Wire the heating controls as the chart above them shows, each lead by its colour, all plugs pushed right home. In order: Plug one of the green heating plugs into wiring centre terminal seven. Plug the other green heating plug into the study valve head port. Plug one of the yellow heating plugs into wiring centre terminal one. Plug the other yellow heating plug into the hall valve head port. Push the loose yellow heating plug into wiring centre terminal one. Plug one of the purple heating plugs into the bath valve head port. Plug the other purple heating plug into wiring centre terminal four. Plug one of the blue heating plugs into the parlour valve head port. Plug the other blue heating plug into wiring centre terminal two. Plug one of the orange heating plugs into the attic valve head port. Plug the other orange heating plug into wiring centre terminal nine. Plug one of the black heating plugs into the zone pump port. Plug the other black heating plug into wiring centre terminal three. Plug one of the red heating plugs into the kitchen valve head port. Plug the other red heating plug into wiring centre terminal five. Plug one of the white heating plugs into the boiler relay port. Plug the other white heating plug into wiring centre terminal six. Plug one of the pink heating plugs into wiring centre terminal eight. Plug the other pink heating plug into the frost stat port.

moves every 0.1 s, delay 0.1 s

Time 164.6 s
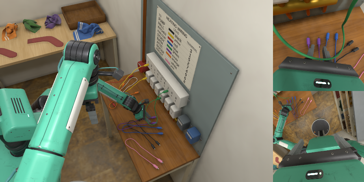C548 R466647362499600500516500401110e444623276 L521816468562578497495500400030e405747504

L508505498500495500500
L516511497500490500500
L518515497500489500500
L515515499501491499500e518515489
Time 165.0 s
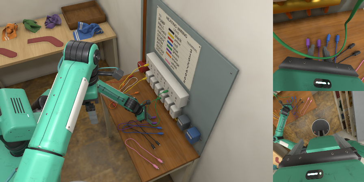C548 R466647362499600500516500401110e444623276 L526819467562578502504500400030e410753501

L509516499501494499500e513512491
L505513499
L501508499
L500502499500500500500
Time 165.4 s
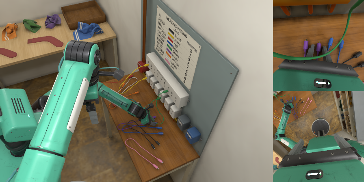C548 R466647362499600500516500401110e444623276 L529825467562578507511500401030e413756499

hold
hold
hold
L500501499500500500471
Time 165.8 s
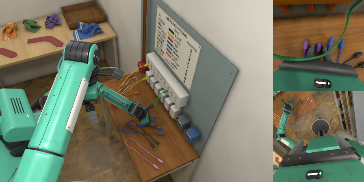C548 R466647362499600500516500401110e444623277 L529825467562578507511500401029e413756498

hold
hold
hold
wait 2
L492488497500499500500
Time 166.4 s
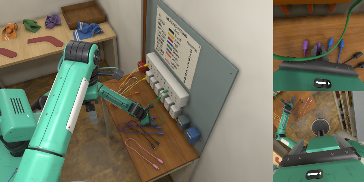C548 R466647362499600500516500401110e444623277 L530825467562578507511500401014e413756498

L482475494500497500500
L468471489500495500500
L457478484500493500500
L451483481501492500500
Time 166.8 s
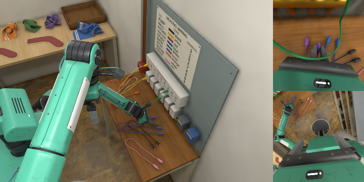C548 R466647362499600500516500401110e444623276 L520817464562578510516500401014e406752502

L451484481501491500500
L460474484500490500500
L472462488500489500500e494487506
L488453495500489500500
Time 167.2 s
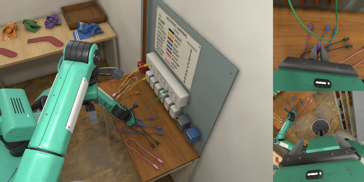C548 R466647362499600500516500401110e444623276 L504810458560578517527500404014e399749504

L505453501500491500500
L522462508500493501500
L534476513500496501500
L540489515500498500500
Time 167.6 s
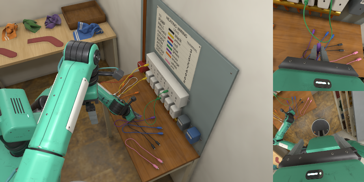C548 R466647362499600500516500401110e444623277 L506791459557578525541500409013e405746504

L542496516
L542499516e525506491
L540500515e525504491
L537499514
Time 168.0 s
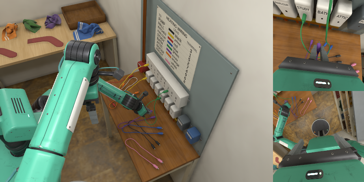C548 R466647362499600500516500401110e444623277 L522790465556578525542500409013e413749502

L532500512
L519499507
hold
L499498499
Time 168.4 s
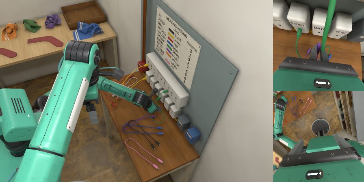C548 R466647362499600500516500401110e444623276 L535791471557578526541500409013e421750498

hold
L499499499
hold
hold
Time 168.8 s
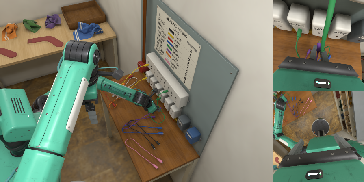C548 R466647362499600500516500401110e444623276 L535790471557578526541500409013e421750498

hold
L504498504
L510497508
L512497509
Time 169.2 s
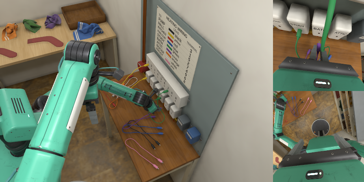C548 R466647362499600500516500401110e444623276 L536790472557578526541500409013e422750498

L511497508
L509497506
L508497504
L507498503
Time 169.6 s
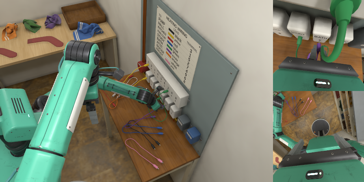C548 R466647362499600500516500401110e444623276 L541790475557578526541500409013e424750497

L507499503
L509499504
L510499505
L509501505502500496500
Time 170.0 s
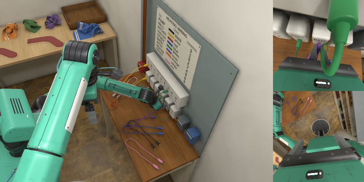C548 R465647362500600500516501401110e444623277 L543790476556579525541500409013e426751496

L506502503503500494500
hold
hold
hold
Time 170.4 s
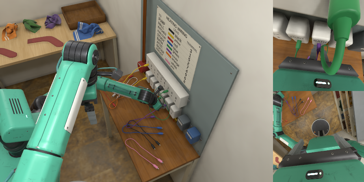C548 R465647361499600500516501401110e445623277 L544790477559576527541500409013e425751496

hold
L502500501500500501500
L498499499499500503500
L497499498499500503500
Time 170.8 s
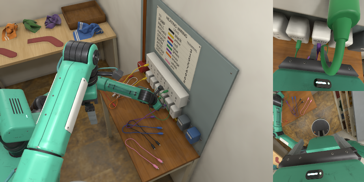C548 R466647362499600500516500401110e445623277 L544790477558577526541500409013e426751496

hold
hold
hold
hold
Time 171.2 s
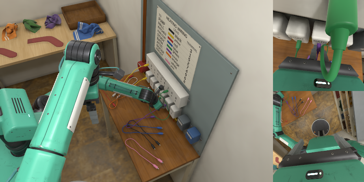C548 R466647362499600500516500401110e444622276 L544790477557578526541500409013e426751496

hold
L499500499
L500500499500500500517
hold
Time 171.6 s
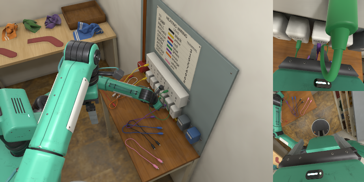C548 R466647362499600500516500401110e444622276 L544790477557578526541500409013e426751496

hold
hold
hold
L499498499
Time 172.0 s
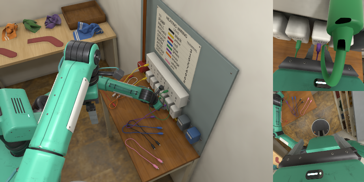C548 R466647362499600500516500401110e444623276 L544790477557578526541500409030e426751496

hold
hold
hold
L486492493
L472485487e485492510
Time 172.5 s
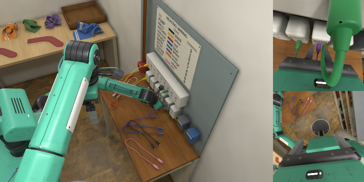C548 R466647362499600500516500401110e444622276 L544790477557578526541500409030e426751496

L459484483e477489514
L452488480e473489514
L448493479
L447496479
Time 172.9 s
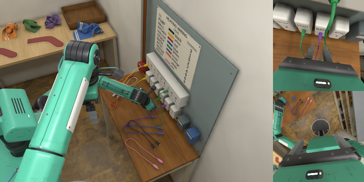C548 R466647362499600500516500401110e444622276 L526785469557578526541500409030e413746503

L446499481
L447502485500501500500
L449511496500504501500
L452520507500507501500
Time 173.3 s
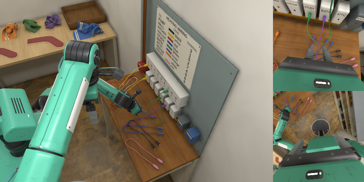C548 R466647362499600500516500401110e444623277 L505785463558578525540500408030e398740507

L459528518500509500500
L466533523499511500500
L477539525500512500500
L489543522500512501500
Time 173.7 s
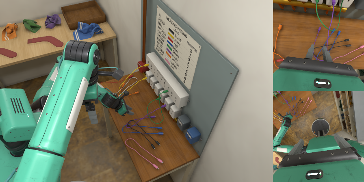C548 R466647362499600500516500401110e444623276 L489798471560578517527500404030e381727511

L507544515500511501500
L524538508500508500500
L536525503500504500500e527531495
L543512503
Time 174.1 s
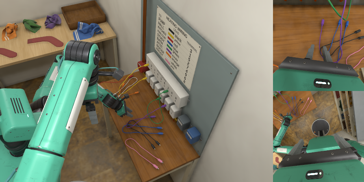C548 R466647362499600500516500401110e445623276 L492813476562578509514500401030e383732510

L545501503500499500500
L543498502500498500500
L540495502500497500500
L535496502
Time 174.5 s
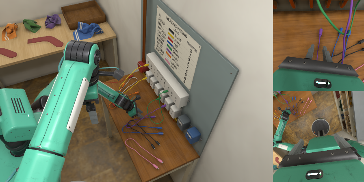C548 R466647362499600500516500401110e444623276 L513817478561578509515500401030e399745506

L521497501
hold
L499498499
hold
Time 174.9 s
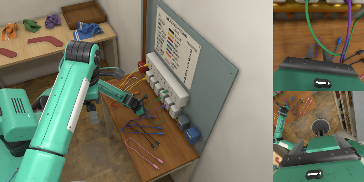C548 R466647362499600500516500401110e444623276 L520816479561579510516500401030e403747505

hold
hold
L508505501501502500497
L516512503501504500500
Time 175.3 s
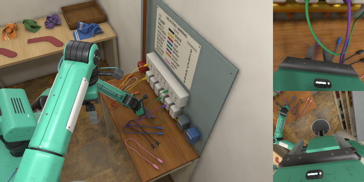C548 R466647362499600500516500401110e444623276 L521816479561579510516500401029e404748504

L517515503500504499500
L512515502
L506514500500501500500
L503512500
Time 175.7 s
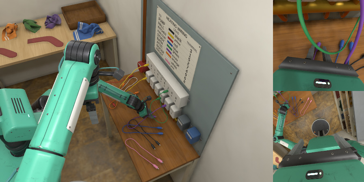C548 R466647362499600500516500401110e444623276 L527823480562578507512500401027e408752502

L501506499
hold
hold
L499501499500500500473
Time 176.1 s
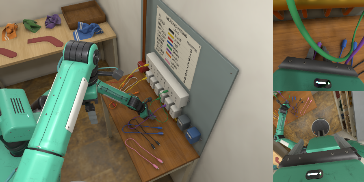C548 R466647362499600500516500401110e444623276 L528825481562578507511500401027e409753501

hold
hold
hold
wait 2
L489490501500499500500
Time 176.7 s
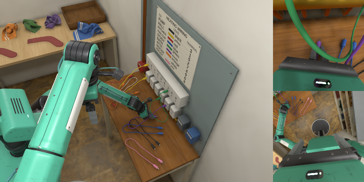C548 R466647362499600500516500401110e444623277 L528825480562578507511500401013e409753501

L476478503501497500500
L463473507501495499500
L453477510500494500500e465470515
L449480513500493500500e463466514
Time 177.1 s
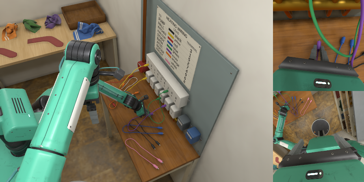C548 R466647362499600500516500401110e444623276 L517818483562578511516501401013e397744506

L451479513500492500500
L460469511500492500500
L471457508500491500500
L483449505500491500500
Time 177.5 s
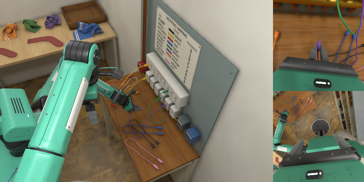C548 R466647362499600500516500401110e444623276 L498807488561578517527500404013e383729510

L493444503500492500500
L498443503500493500500
L501443503500494500500
L507443505500495500500
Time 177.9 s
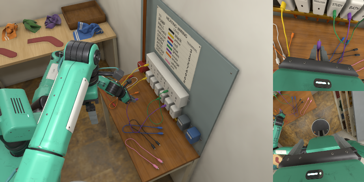C548 R466647362499600500516500401110e444623276 L495785490558578524538500407013e379721511

L513444507500496500500
L520448509
L526454510
L534466513
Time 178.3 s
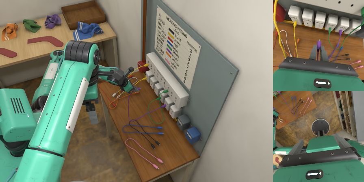C548 R466647362499600500516500401110e444623276 L500765493557578526542500409013e382722511

L539479515e538517497
L539491515e538517495
L533496513e531513495
L519500507e519510496
